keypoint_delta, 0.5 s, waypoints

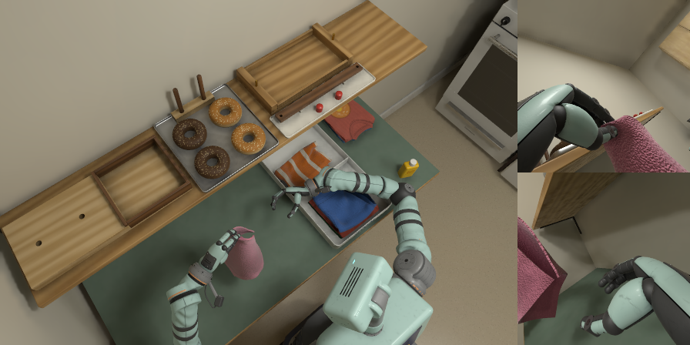R 71 1251 481, -47 31 -83, -88 -9 46, 45, tips 12 10 104, 18 68 105, 3 68 105. L -69 1029 319, 57 41 71, -20 91 -37, 0, tips 14 -34 103, 18 -47 105, 4 -47 105. Base. Camera 1473, -1 89 45, 100 1 0

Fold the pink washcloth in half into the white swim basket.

R500500500504501498496500502t500500500i500499500m500500500 L487510509529478487529476482t501486494i499512495m500505498 B500500500
